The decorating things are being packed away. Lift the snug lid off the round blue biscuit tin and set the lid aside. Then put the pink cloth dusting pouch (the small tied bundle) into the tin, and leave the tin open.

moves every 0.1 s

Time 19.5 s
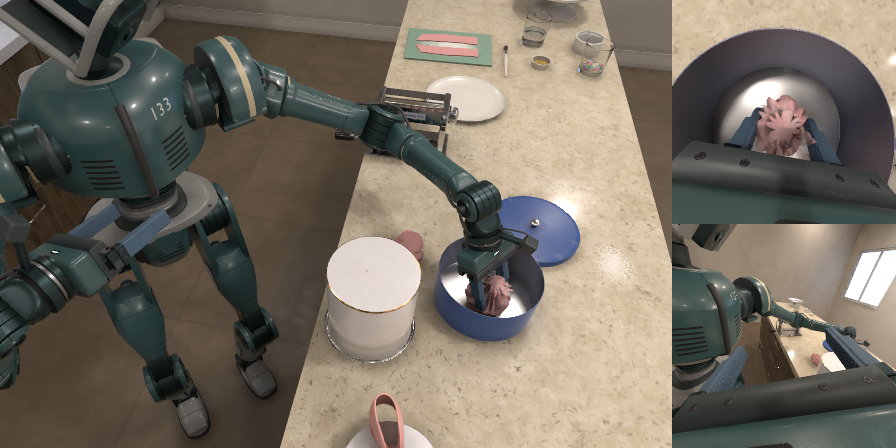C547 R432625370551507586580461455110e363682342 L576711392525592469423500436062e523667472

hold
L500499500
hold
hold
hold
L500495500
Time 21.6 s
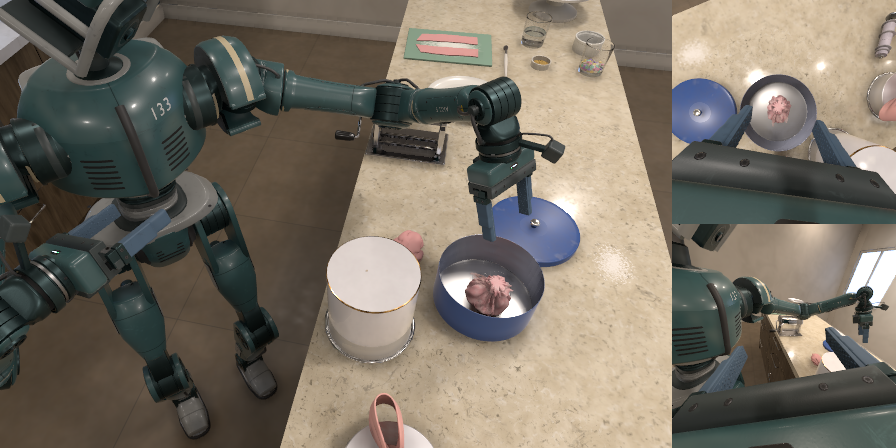C547 R432625370551507586580461455110e363682342 L573662396526592470423500436085e528651468

hold
hold
hold
hold
hold
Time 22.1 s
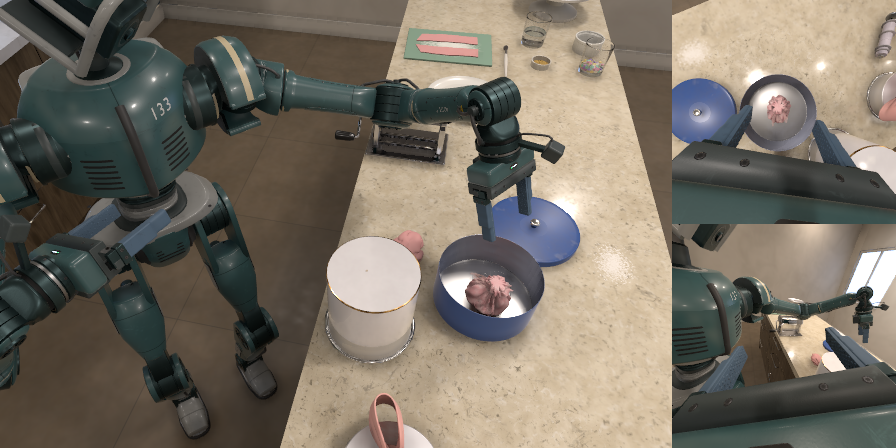C547 R432625370551507586580461455110e363682342 L573662396526592470423500436085e528651468

hold
hold
hold
hold
hold
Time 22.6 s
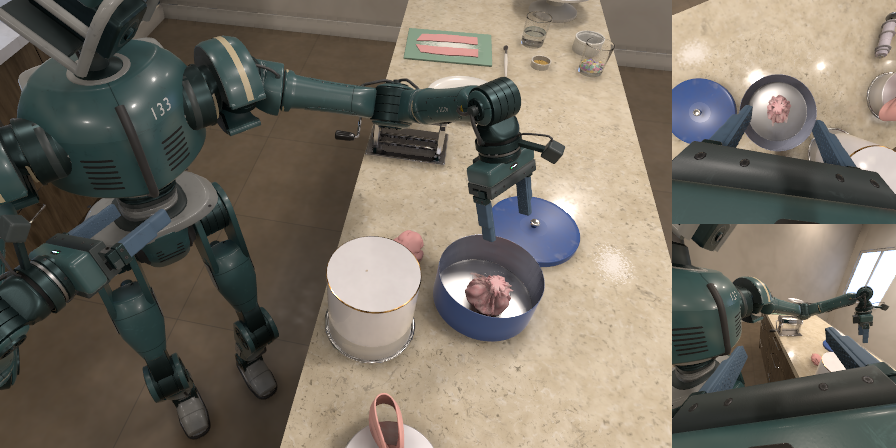C547 R432625370551507586580461455110e363682342 L573662396526592470423500436085e528651468

done
